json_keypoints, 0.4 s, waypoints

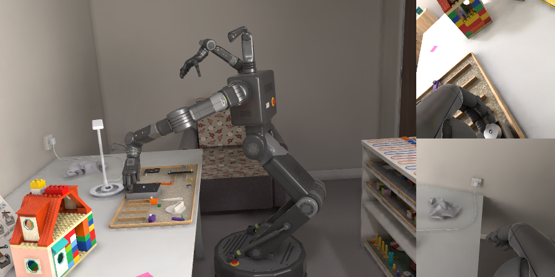R 461 -226 477, -5 41 -91, 99 12 0, 96, tips 15 -12 123, 21 106 124, 4 106 125, -13 107 122, -28 104 102. L 409 574 57, 2 -2 -100, 34 -94 2, 17, tips 15 -29 124, 24 -62 126, 6 -59 125, -10 -42 57, -22 -41 51. Base. Camera -648 1992 696, 41 -88 -24, -91 -40 -7
{"right": {"points": [467.4, -275.0, 586.7, 403.4, -232.7, 477.7, 518.6, -218.7, 477.2], "thumb": [14.9, -12.0, 123.1], "index": [21.1, 105.6, 124.2], "middle": [4.0, 106.3, 125.3], "ring": [-12.5, 106.7, 121.6], "little": [-28.1, 104.4, 102.2]}, "left": {"points": [407.3, 576.5, 176.9, 415.5, 557.1, 57.3, 403.0, 591.4, 56.5], "thumb": [15.0, -29.3, 124.1], "index": [23.8, -62.4, 125.7], "middle": [6.1, -59.3, 125.0], "ring": [-10.1, -42.0, 56.6], "little": [-21.8, -41.2, 51.4]}, "base": [0.0, 0.0, 0.000]}

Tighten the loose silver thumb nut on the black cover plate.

{"right": {"points": [467.4, -274.7, 587.4, 403.8, -232.7, 478.1, 518.9, -218.7, 477.9]}, "left": {"points": [408.1, 577.2, 177.0, 410.4, 563.4, 57.4, 409.3, 585.1, 56.8], "thumb": [15.9, -42.2, 120.1], "index": [22.6, -53.6, 122.9], "middle": [5.9, -54.4, 122.7], "ring": [-10.5, -41.4, 57.0], "little": [-21.5, -41.5, 51.0]}, "base": [-0.4, -0.5, 0.001]}
